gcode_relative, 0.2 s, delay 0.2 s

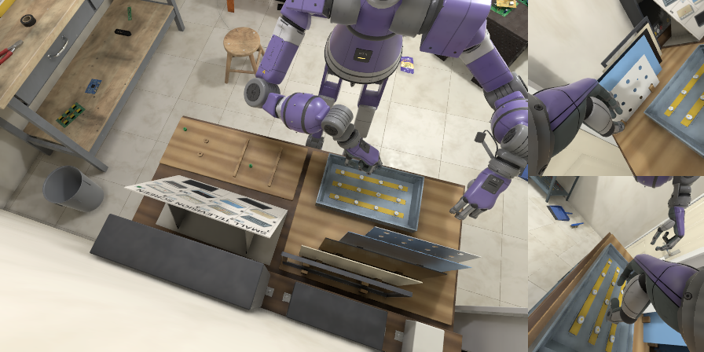R 386 89 943, 25 4 -97, -1 100 4, 16, tips 17 25 106, 17 69 107, 7 44 74, -10 40 66. L 462 360 1015, 21 0 -98, -92 34 -19, 14, tips 15 -32 124, 23 -61 125, 6 -61 125, -10 -40 66. Camera 836 -28 1853, -34 -18 -92, -31 95 -7

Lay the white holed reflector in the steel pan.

T1 G91 G1 X3.3 Y-44.6 Z2.3 A-0.1 B-2.0 C-0.4 S17.3
T2 G91 G1 X7.0 Y-3.7 Z2.1 A-0.5 B-0.7 C1.2 S14.1
